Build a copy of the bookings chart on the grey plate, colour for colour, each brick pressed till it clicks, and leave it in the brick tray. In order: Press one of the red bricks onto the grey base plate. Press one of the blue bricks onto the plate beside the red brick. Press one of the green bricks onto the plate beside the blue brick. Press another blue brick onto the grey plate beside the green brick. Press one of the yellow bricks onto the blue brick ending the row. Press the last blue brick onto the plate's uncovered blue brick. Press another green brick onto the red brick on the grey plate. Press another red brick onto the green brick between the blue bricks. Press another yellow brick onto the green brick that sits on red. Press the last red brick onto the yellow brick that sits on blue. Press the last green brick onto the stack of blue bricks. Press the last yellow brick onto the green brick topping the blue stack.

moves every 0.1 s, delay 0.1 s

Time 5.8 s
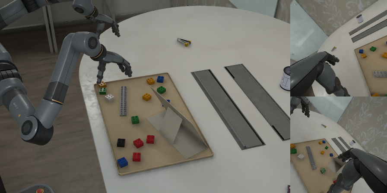C538 R469715559500600500581500558096t517487622i529606624m506607625r482607621e407727492 L454726657501600500419501442096t517513622i529394623m506393625r482393621e360696691

hold
B500500506
B500500521
R500500501 L499500501 B500500540
L499500504 B500500554
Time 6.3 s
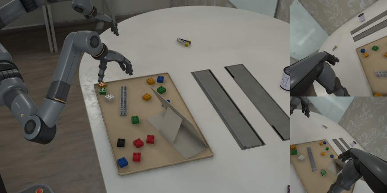C538 R470715564500600501579499561096t517487622i529606624m506607625r482607621e409727494 L452726662500600501421501439096t517513622i529394623m506393625r482393621e358696692

R499499505 B500500557
B500500550
B500500534
B500500515
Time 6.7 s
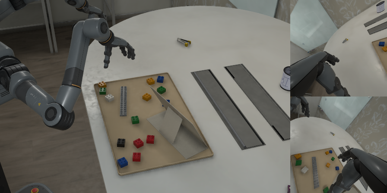C538 R471715590500600500568500573096t517487622i529606623m506607625r482607621e423727510 L438726684501600500432500427096t517513622i529394623m506393625r482393621e340696697

R501500494 L502499493
hold
L501500499
hold
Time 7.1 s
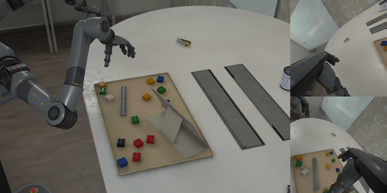C538 R472715590500600501568499574096t517487622i529606623m506607625r482607621e425727512 L437726683500600501432501426096t517513622i529394623m506393625r482393621e338696697

hold
hold
hold
hold
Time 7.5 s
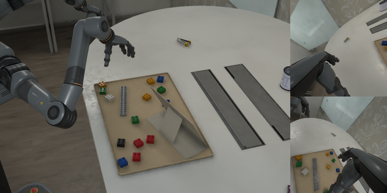C538 R471715591500600500568500574096t517487622i529606623m506607625r482607621e425727512 L437726684501600500432501426096t517513622i529394623m506393625r482393621e338696697

hold
R506498497500503500500
R513496494500507500500
R521494490500512500500
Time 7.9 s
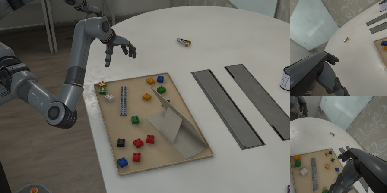C538 R473714589500600501570499571096t517487622i529606623m506607625r482607621e425727512 L437726684500600500432501426096t517513622i529394623m506393625r482393621e338696697

R528493485500515500500
R532492482500517500500
R534491482500518500500
R534490483499518499500
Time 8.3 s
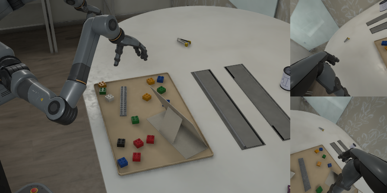C538 R486711583500600501585500553096t517487622i529606623m506607625r482607621e426722513 L437726684500600500432501426096t517513622i529394623m506393625r482393621e338696697

R534490483499518499500
R534491483500519499500
R534491482500519499500
R534491482500518500500
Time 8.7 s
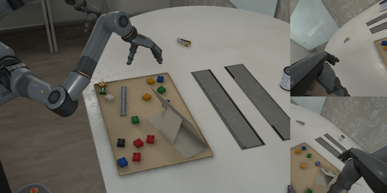C538 R501707575500600500596500527096t517487622i529606623m506607625r482607621e427714515 L437726684501600500432501426096t517513622i529394623m506393625r482393621e338696697

R534491482500518500500
R534490483500518499500
R534490484499518499500
R534491483499519499500
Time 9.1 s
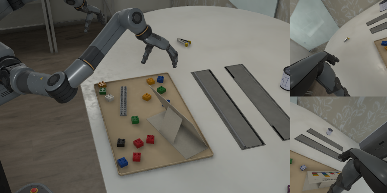C538 R517703567499600500600501500096t517487622i529606623m506607625r482607621e427700519 L437726684500600500432501426096t517513622i529394623m506393625r482393621e338696697

R533491483500518499500e495454531
R529491485500516499500e499464537
R525493488500513499500
R518495492500509499500
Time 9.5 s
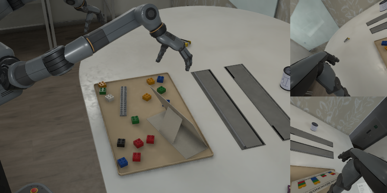C538 R530699560499600500597501475096t517487622i529606623m506607625r482607621e425681532 L437726684501600500432501426096t517513622i529394623m506393625r482393621e338696697

R512497496500506499500
R506499498500504499500
R503499499
R501499499
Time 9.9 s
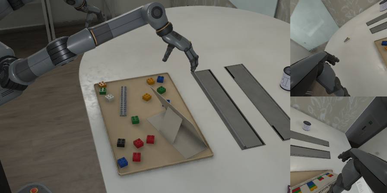C538 R535698558500600500594500466096t517487622i529606623m506607625r482607621e427677542 L437726684500600500432501426096t517513622i529394623m506393625r482393621e338696697

hold
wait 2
Rr500499500
Rr502480501
Rr504448488
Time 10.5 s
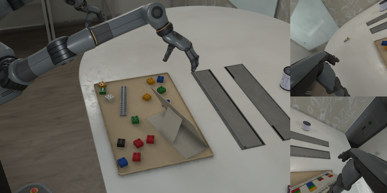C538 R535698558500600500594500467096t517487622i529606623m506607625r482607621e427677543 L437726684500600500432501426096t517513622i529394623m506393625r482393621e338696697

Rr505437459
Rr503456448
Rr501483459
hold
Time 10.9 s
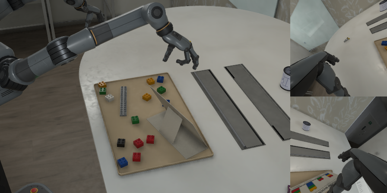C538 R535698558500600500594500467096t517487622i529606623m506607625r487542586e427677543 L437726684500600500432501426096t517513622i529394623m506393625r482393621e338696697

Rr500499494
R499501499t500502501i500498501m500497500r500500497
R495506495500499500500t500508502i499492501m500492500
R491514490500497501500t500511502i499489501m500488500
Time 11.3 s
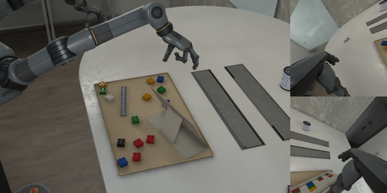C538 R535698558500600500594500467096t517487622i529606624m506607625r487540568e427677542 L437726684500600500432501426096t517513622i529394623m506393625r482393621e338696697

R485525482500494501500t500511501i499489500m500488500
R480534479500492500500t500512500i499489500m500488500
R477539480500491500500t500510500i499488500m500488500e505582451
R477540479500491501500t500511500i499488500m500488500e500578468
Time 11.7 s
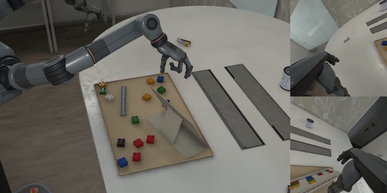C538 R528708551500600500597500474075t517501624i528592625m506592625r487540567e427692522 L437726684501600500432501426096t517513622i529394623m506393625r482393621e338696697

R476541475500493501500i499495500m500493500e488566473
R475540476500494500500t500510500i500497500r500500499
R474539475499495501500t500499500i500498500m500498500r500500501
R474539474499495501500t500502500i500496500m500496500r500500501
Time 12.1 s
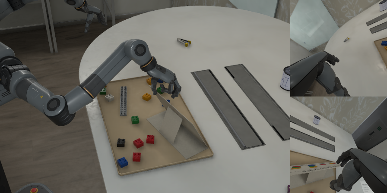C538 R519726542501600500599499486053t517512624i527582625m506582625r487540566e423723510 L437726684500600500432500426096t517513622i529394623m506393625r482393621e338696697

R475540474500496501500t500504500i500497500m500497500r500500501
R476541474500497501500t501520497i499491499m500491498r500500497
R476540475500498501500t500502500i500499500m500499500r500500499e465528488
R476539477500498501500
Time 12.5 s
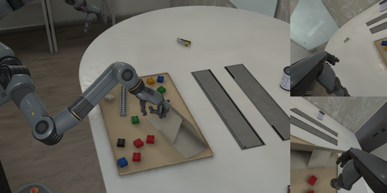C538 R508744531500600500600500492043t517518624i526577625m506577624r487540567e410741504 L437726684500600500432501426096t517513622i529394623m506393625r482393621e338696697

R475539477
R476539477r500500501
R480534480
R485528485500499500500
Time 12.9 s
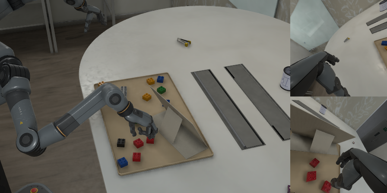C538 R497761521500600500600500494045t517516624i526578625m506578625r487540566e394752500 L437726684500600500432501426096t517513622i529394623m506393625r482393621e338696697

R491521491
R495515496
R498509500
R500505500
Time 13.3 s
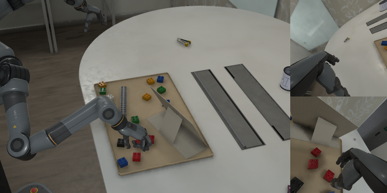C538 R493771516500600500600500495046t517515624i526578625m506578625r487540567e386756500 L437726684500600500432501426096t517513622i529394623m506393625r482393621e338696697

hold
hold
hold
hold
R500504501
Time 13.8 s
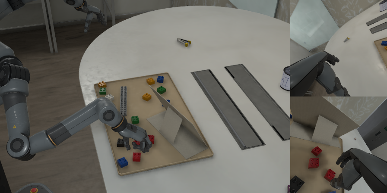C538 R493772516500600500600500495046t517515624i526578625m506578625r487540567e386757501 L437726684500600500432501426096t517513622i529394623m506393625r482393621e338696697

R500509501
R500515500
R500519500t500503500i500497500m500497500
R500519500t500506499
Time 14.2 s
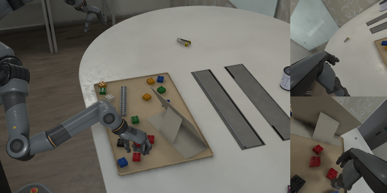C538 R493777516500600500600500495046t517515624i526578625m506578625r487540567e385758501 L437726684500600500432501426096t517513622i529394623m506393625r482393621e338696697

R500517500t500503500i500498500m500498500e496501500
R500511500t500505500i500495500m500495500e498500499
R499506500t500504500i500495500m500495500
Rt500504500i500495500m500495500
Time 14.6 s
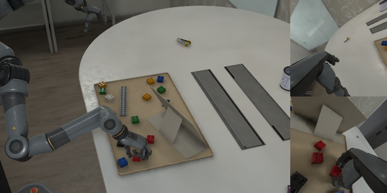C538 R493783516500600500600500495036t517520624i526573625m506573625r487540567e383759502 L437726684500600500432501426096t517513622i529394623m506393625r482393621e338696697

Rt500505500i500495500m500495500
Ri500495500m500495500
Rt500499500i499495500m500498500
Rt501513497i500494499m500494498r500500499
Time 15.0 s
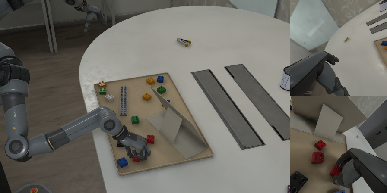C538 R493783516500600500600500495029t517523624i525569625m506569625r487540567e383760502 L437726684500600500432501426096t517513622i529394623m506393625r482393621e338696697

Rt503528491i499488496m500488495r500500497
Rt504540483i499483493m500483492
R499500499t504537484i499482493r500500497
Rt504537484i498480493m500481492r500500497
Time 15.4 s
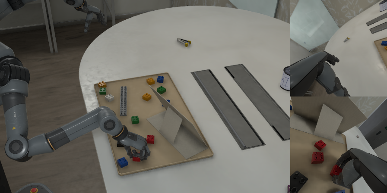C538 R493783516500600500600500495025t517526623i525568624m506568624r487540564e383760502 L437726684500600500432501426096t517513622i529394623m506393625r482393621e338696697

Rt505536485r500500497
Rr500500497
hold
R500495501t505537485r500500497
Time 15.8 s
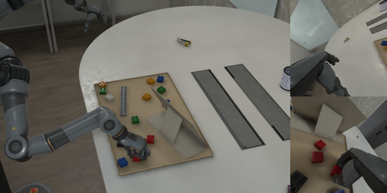C538 R493783516500600500600500495025t516526623i525568624m506568624r487540561e383760502 L437726684500600500432501426096t517513622i529394623m506393625r482393621e338696697

R500487502
R496481509500499501500
R489481522r500501499
R484483534499498500500
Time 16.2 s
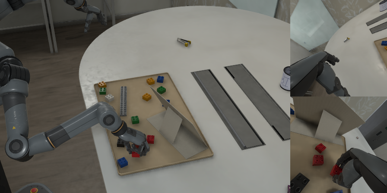C538 R492778519499600500600501495025t516526623i525568624m506568624r487540558e384759501 L437726684500600500432501426096t517513622i529394623m506393625r482393621e338696697

R481487542
R481491547500498500500r500501499
R484494549501498500500
R488498550501497500500e511500503
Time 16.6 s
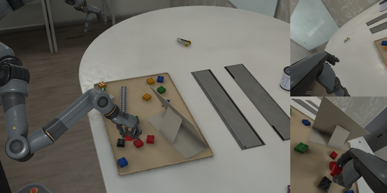C538 R483773538500600499600500498025t516526623i525568624m506568624r487542557e383759502 L437726684500600500432501426096t517513622i529394623m506393625r482393621e338696697

R493501550
R495502551500498501500
R495502552
R494502551500499500500
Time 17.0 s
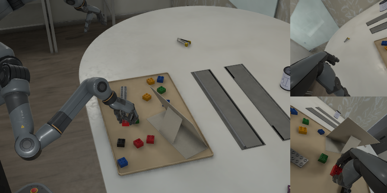C538 R480773560499600499600501501025t516526623i525568624m506568624r487542557e391760504 L437726684500600500432501426096t517513622i529394623m506393625r482393621e338696697

R492502550500498500500
R492503546
R494505538501499500500
R496507526e513498507
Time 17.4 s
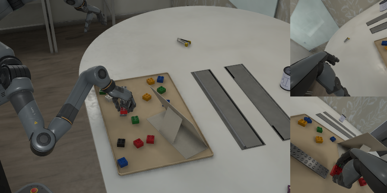C538 R477774581500600499600501503025t516526623i525568624m506568624r487542557e403759509 L437726684500600500432501426096t517513622i529394623m506393625r482393621e338696697

R497509513
R498509505
R499507501
hold
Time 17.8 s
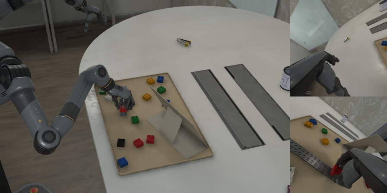C538 R476778586499600499600501503025t516526623i525568624m506568624r487542557e406759511 L437726684500600500432501426096t517513622i529394623m506393625r482393621e338696697

R500501500
Rt506537485r500501500
hold
hold
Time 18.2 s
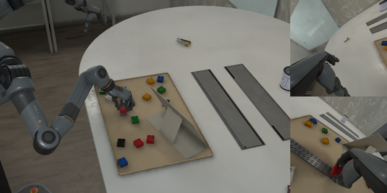C538 R476779586499600500600501503025t517526623i525568624m506568624r486542557e406759511 L437726684500600500432501426096t517513622i529394623m506393625r482393621e338696697

R499502499499500499500
R498505499499500498500
R498506500
R499505500
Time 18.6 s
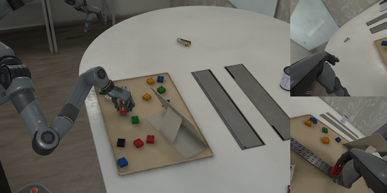C538 R475780586501600499600499503025t517526623i525568624m506568624r486543557e405759511 L437726684500600500432501426096t517513622i529394623m506393625r482393621e338696697

R500503500
R500502500
hold
hold
hold
